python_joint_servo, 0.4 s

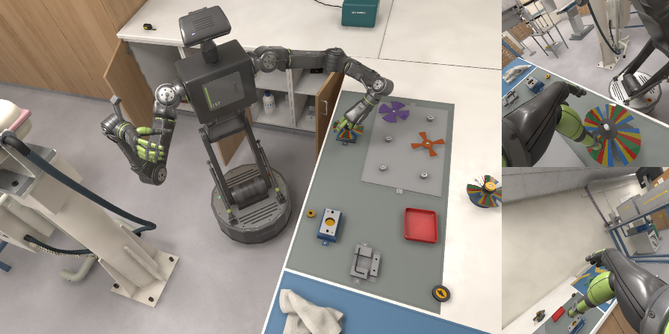R joints 49 32 30 125 74 -92 66, 410 -268 506, 40 89 -22, 88 -32 34, 96, tips 15 -12 123, 21 106 124, 4 106 125, -13 107 122, -28 104 102. L joints 19 70 -9 81 110 -104 -71, 338 455 115, -25 -6 -97, -21 98 -1, 96, tips 15 12 123, 23 -102 126, 6 -106 126, -10 -41 66, -21 -40 59. Torso joints 463. Base. Camera 1226 -188 1280, -60 12 -79, 38 91 -15
right.servo_j([0.850, 0.562, 0.517, 2.181, 1.286, -1.611, 1.158])
right.gripper.move(0.096)
right.move_thumb(0.015, -0.012, 0.123)
right.move_index(0.021, 0.106, 0.124)
right.move_middle(0.004, 0.106, 0.125)
right.move_ring(-0.013, 0.107, 0.122)
right.move_little(-0.028, 0.104, 0.102)
left.servo_j([0.335, 1.229, -0.154, 1.413, 1.911, -1.812, -1.232])
left.gripper.move(0.096)
left.move_thumb(0.015, 0.012, 0.123)
left.move_index(0.023, -0.102, 0.126)
left.move_middle(0.006, -0.106, 0.126)
left.move_ring(-0.010, -0.041, 0.066)
left.move_little(-0.021, -0.040, 0.059)
torso.move(0.463)
base.move(0.000, 0.000, 0.000)

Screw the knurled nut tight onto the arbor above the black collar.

right.servo_j([0.866, 0.568, 0.508, 2.217, 1.288, -1.622, 1.198])
left.servo_j([0.288, 1.252, -0.126, 1.409, 1.934, -1.802, -1.261])
left.move_thumb(0.015, 0.013, 0.123)
left.move_index(0.023, -0.106, 0.124)
left.move_middle(0.006, -0.106, 0.125)
left.move_little(-0.022, -0.040, 0.059)
base.move(0.033, -0.032, -0.004)
